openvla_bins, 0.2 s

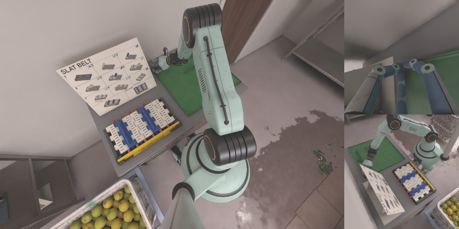R -138 -357 854, -78 -2 62, 54 48 69, 6, tips 0 -4 145, 12 5 145, -15 7 146. Base. Head -34 68. Camera 1481, 0 -38 -92

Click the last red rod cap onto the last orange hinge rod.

128 128 128 128 128 128 0 128 130 127 126 127 127 130 127 127 128 128 128 128 128
